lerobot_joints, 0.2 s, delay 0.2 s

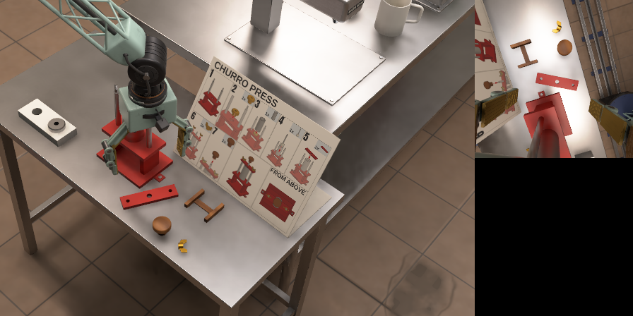R joints 48 51 87 1 43 -112, 625 -645 116, 0 2 -100, -90 44 1, 168. Torso joints 155. Camera -234 -1518 1514, 55 38 -75, 64 -77 8
{"j1.pos": 47.6, "j2.pos": 51.2, "j3.pos": 86.9, "j4.pos": 1.1, "j5.pos": 42.7, "j6.pos": -112.2, "grip.pos": 96, "t1.pos": 154.7}

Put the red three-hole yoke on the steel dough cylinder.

{"j1.pos": 49.4, "j2.pos": 55.1, "j3.pos": 87.3, "j4.pos": 0.6, "j5.pos": 37.6, "j6.pos": -110.5, "grip.pos": 96, "t1.pos": 154.8}
